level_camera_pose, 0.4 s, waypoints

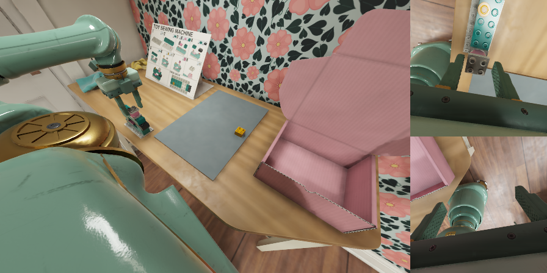R 412 194 -19, 0 100 0, 66 0 -75, 110. L -262 304 404, 0 100 -1, 63 1 78, 45. Base. Head 49 49. Camera 424, 0 75 66, 100 0 0
R603549245500600500566500425110 L434576351500600499563501578045 B500500500 E500500

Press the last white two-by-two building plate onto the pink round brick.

L435573351499600500563501578055
